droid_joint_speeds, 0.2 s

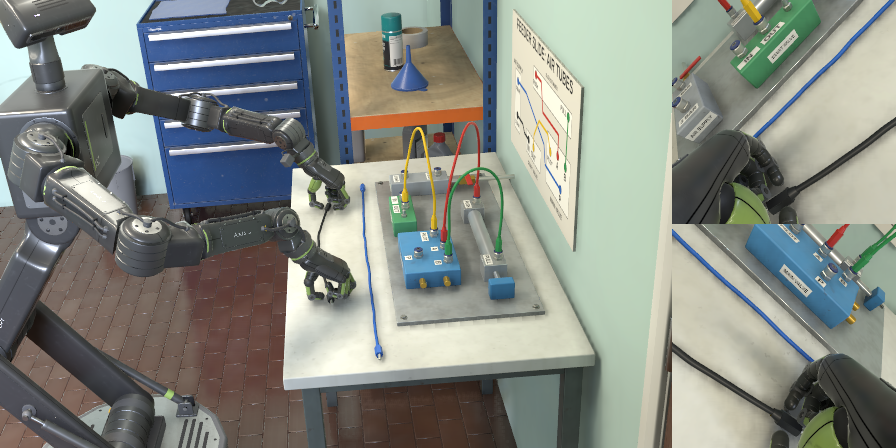R joints 67 41 -84 82 52 -53 42, 584 -210 817, -9 -1 -100, 99 15 -9, 11, tips 18 29 106, 17 65 107, 7 44 74, -10 40 66, -21 39 59. L joints 52 41 -61 84 47 -60 31, 575 224 817, -9 1 -100, -98 17 9, 11, tips 17 -28 107, 18 -66 108, 6 -44 74, -10 -41 66, -21 -39 60. Torso joints 426. Base. Camera 684 -1778 1802, -4 89 -46, 100 1 -8

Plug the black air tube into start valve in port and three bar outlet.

[-0.01, -0.01, 0.00, -0.01, 0.00, 0.01, 0.00, 0.91, 0.000, 0.012, 0.000, 0.003, -0.008, 0.001, 0.000, 0.000, 0.000, 0.000, 0.000, 0.000, 0.000, 0.000, 0.000, 0.00, 0.00, 0.00, -0.01, 0.00, 0.00, 0.00, 0.90, 0.000, -0.013, 0.001, 0.001, 0.013, -0.002, 0.000, 0.000, 0.000, 0.000, 0.000, 0.000, 0.000, 0.000, 0.000, 0.000, 0.000, 0.000, 0.00]
